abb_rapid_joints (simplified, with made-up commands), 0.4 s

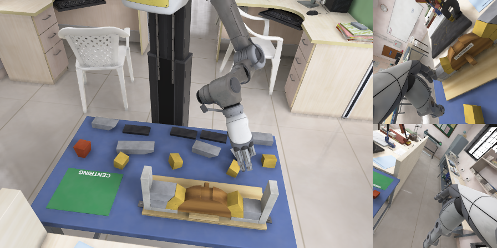R joints 44 106 -33 122 -93 60 -140, 488 -376 496, 0 0 -100, 100 0 0, 104, tips 9 -10 133, 25 112 135, 7 113 135, -11 113 131. L joints 3 38 -7 101 -1 -80 37, 522 569 152, -17 32 -93, -87 -49 -1, 70, tips 12 -8 134, 26 -93 136, 7 -94 136, -11 -43 71. Torso joints 907. Base. Camera 1141 606 799, -70 -27 -66, -39 92 4
T_ROB_R: MoveAbsJ [43.6,106.2,-32.6,121.9,-93.3,60.3,-139.7], v10, fine, tool0;
T_ROB_R: g_MoveTo 103.7;
T_ROB_R: Set_thumb [8.8,-10.0,133.1];
T_ROB_R: Set_index [24.9,112.2,134.9];
T_ROB_R: Set_middle [6.5,112.7,135.3];
T_ROB_R: Set_ring [-11.4,113.1,131.3];
T_ROB_L: MoveAbsJ [2.5,38.3,-7.3,101.3,-0.5,-80.4,36.9], v10, fine, tool0;
T_ROB_L: g_MoveTo 69.6;
T_ROB_L: Set_thumb [11.6,-7.8,133.6];
T_ROB_L: Set_index [25.8,-93.3,135.5];
T_ROB_L: Set_middle [7.3,-94.0,135.7];
T_ROB_L: Set_ring [-11.0,-43.4,71.1];
Set_torso [906.5];
Set_base [0.0,0.0,0.0];

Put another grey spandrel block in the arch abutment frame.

T_ROB_R: MoveAbsJ [43.7,106.0,-32.6,121.8,-93.3,60.5,-139.7], v10, fine, tool0;
T_ROB_L: MoveAbsJ [-11.0,33.4,-0.7,112.5,-2.9,-81.6,44.0], v300, fine, tool0;
T_ROB_L: g_MoveTo 69.5;
T_ROB_L: Set_thumb [11.3,-7.9,133.6];
T_ROB_L: Set_index [25.8,-93.0,135.5];
T_ROB_L: Set_middle [7.3,-93.6,135.7];
T_ROB_L: Set_ring [-11.0,-43.7,71.0];
Set_base [0.1,0.0,0.0];
